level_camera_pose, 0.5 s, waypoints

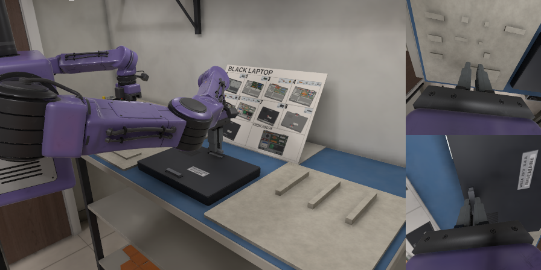R 23 387 933, -1 100 0, -72 0 -70, 11. L -280 330 1123, 0 100 0, 69 1 -72, 16. Base. Camera 445, -2 35 94, 100 4 0
R506597483499600500428500430011 L430582531500600500569501428016 B500500500

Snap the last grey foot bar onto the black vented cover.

R506600483500600501428500431000 L430582530500600500569500428016 B500501500
